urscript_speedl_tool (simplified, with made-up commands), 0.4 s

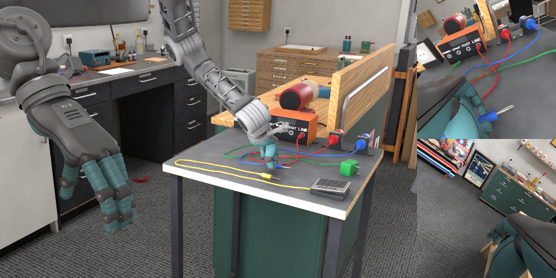R -144 261 493, 0 100 0, 82 0 -57, 96, tips 15 -12 123, 21 106 124, 4 106 125, -13 107 122. L 203 499 1171, 19 98 -5, -29 1 -96, 0, tips 18 -35 105, 19 -57 108, 7 -43 66, -10 -41 59. Base. Camera 508, 0 33 95, 100 -1 0

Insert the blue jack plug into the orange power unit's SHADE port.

right: speedl(in_tool([0.000, 0.000, 0.000, 0.00, 0.00, 0.00]), a=5)
right: rq_move(0)
right: set_thumb([0.000, 0.000, 0.000])
right: set_index([0.000, 0.000, 0.000])
right: set_middle([0.000, 0.000, 0.000])
right: set_ring([0.000, 0.000, 0.000])
left: speedl(in_tool([0.006, 0.000, -0.034, 0.00, 0.00, 0.00]), a=5)
left: rq_move(255)
left: set_thumb([-0.005, 0.025, 0.019])
left: set_index([-0.006, -0.021, 0.022])
left: set_middle([0.000, -0.003, -0.006])
left: set_ring([0.000, -0.004, -0.008])
set_base([0.000, 0.000, 0.000])
